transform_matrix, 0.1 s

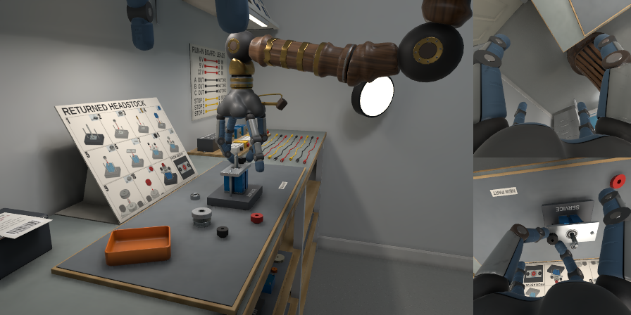R 525 -430 121, -1 0 -100, 87 49 -1, 24, tips 0 -21 179, 117 0 177, 0 22 179, -116 0 176. L 559 205 368, 0 0 -100, 0 -100 0, 195, tips 0 110 179, 110 0 179, 0 -110 179, -110 0 179. Base. Camera 412 435 322, 14 -96 -23, -99 -15 0
right matrix: -0.489 0.872 -0.006 0.525 0.872 0.489 -0.001 -0.430 0.002 -0.005 -1.000 0.121; gripper: 0.024; thumb: 0.000 -0.021 0.179; index: 0.117 0.000 0.177; middle: 0.000 0.022 0.179; ring: -0.116 0.000 0.176
left matrix: 1.000 0.000 -0.002 0.559 0.000 -1.000 0.002 0.205 -0.002 -0.002 -1.000 0.368; gripper: 0.195; thumb: 0.000 0.110 0.179; index: 0.110 0.000 0.179; middle: 0.000 -0.110 0.179; ring: -0.110 0.000 0.179
base: 0.000 0.000 0.000

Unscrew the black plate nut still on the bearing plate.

right matrix: -0.109 0.994 -0.007 0.525 0.994 0.109 0.002 -0.429 0.003 -0.006 -1.000 0.121; gripper: 0.026; thumb: 0.000 -0.022 0.179; index: 0.122 0.000 0.174; ring: -0.121 0.000 0.174
left matrix: 1.000 0.000 -0.003 0.559 0.000 -1.000 0.002 0.205 -0.003 -0.002 -1.000 0.368
